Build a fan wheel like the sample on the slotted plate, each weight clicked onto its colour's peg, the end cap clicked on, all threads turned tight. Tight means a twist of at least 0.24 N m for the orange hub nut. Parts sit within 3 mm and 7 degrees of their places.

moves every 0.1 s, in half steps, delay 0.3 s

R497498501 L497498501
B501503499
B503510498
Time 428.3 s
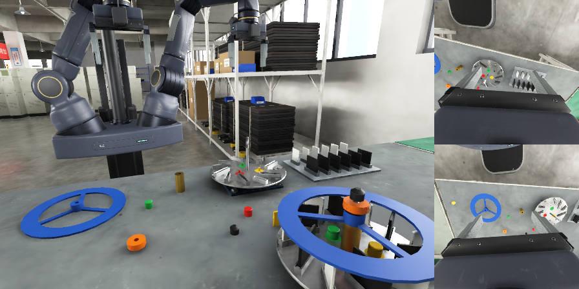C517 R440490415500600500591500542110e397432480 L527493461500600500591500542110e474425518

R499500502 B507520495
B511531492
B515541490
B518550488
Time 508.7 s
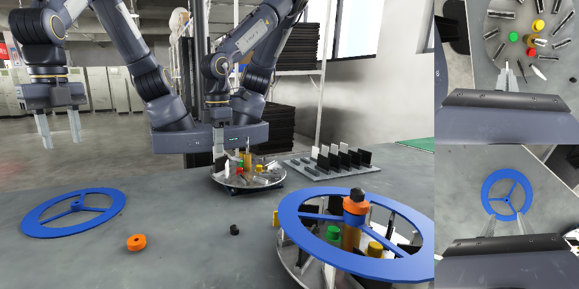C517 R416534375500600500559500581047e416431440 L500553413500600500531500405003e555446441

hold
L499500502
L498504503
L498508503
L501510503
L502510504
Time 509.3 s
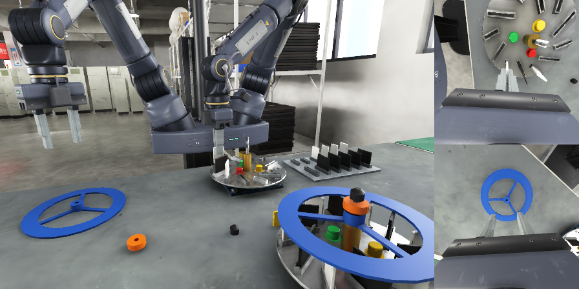C517 R416534375500600500559500581047e416431440 L500553413500600500531500405003e555446441

L502510504
L501512503
L502510501
hold
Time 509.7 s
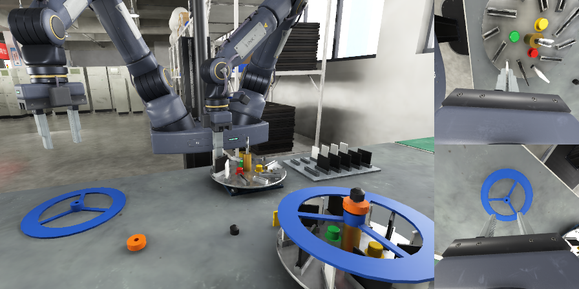C517 R416534374500600500559500581047e416431440 L500556413500600500531500405003e554446440

hold
L501500503498500499516
hold
L502498501
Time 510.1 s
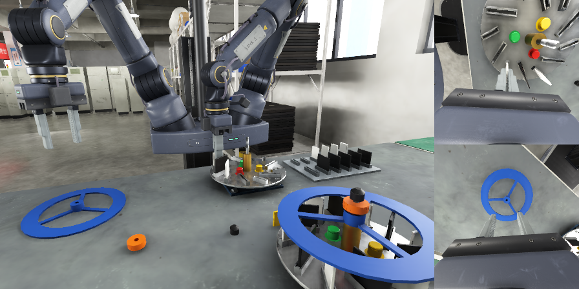C517 R416534375500600500559500581047e416431440 L500557413500600500531500405003e553447439

hold
hold
hold
hold
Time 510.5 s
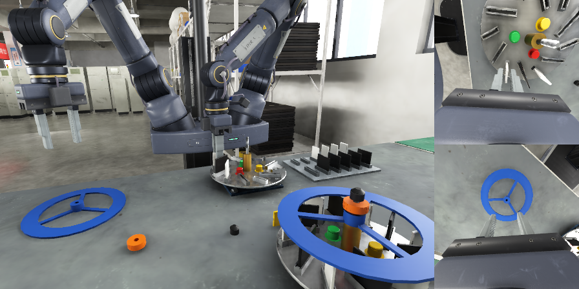C517 R416534375500600500559500581047e416431440 L500557413501600500531500405019e553447439

hold
L501498503
L502486504
L503470502
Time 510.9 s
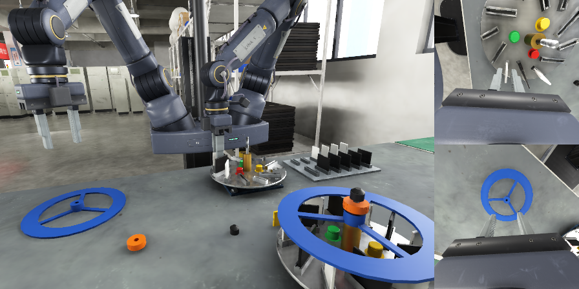C517 R416534375500600500559500581047e416431440 L500557413500600500531500405019e553447439

L519442504500490500500
L541416504500478500500
L579414506500456500500
L612430507500438500500
